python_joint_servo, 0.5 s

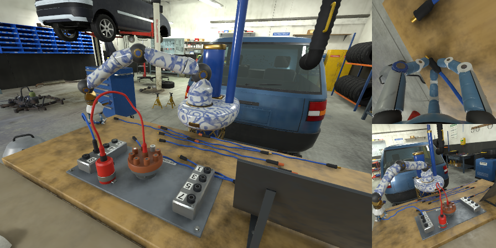R joints 59 68 4 59 -30 58 -71, 305 -556 19, -32 -18 -93, 80 47 -37, 19, tips 0 -20 146, 14 8 145, -14 8 145. Torso joints 585. Base. Camera 965 318 432, -84 -37 -39, -42 91 3
arm.servo_j([1.034, 1.185, 0.067, 1.034, -0.530, 1.009, -1.232])
arm.gripper.move(0.019)
arm.move_thumb(0.000, -0.020, 0.146)
arm.move_index(0.014, 0.008, 0.145)
arm.move_middle(-0.014, 0.008, 0.145)
torso.move(0.585)
base.move(0.000, 0.000, 0.000)

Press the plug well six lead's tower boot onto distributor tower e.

arm.servo_j([1.043, 1.124, 0.076, 1.064, -0.517, 1.034, -1.252])
arm.gripper.move(0.000)
arm.move_thumb(0.000, -0.012, 0.144)
arm.move_index(0.006, 0.003, 0.142)
arm.move_middle(-0.004, 0.003, 0.142)
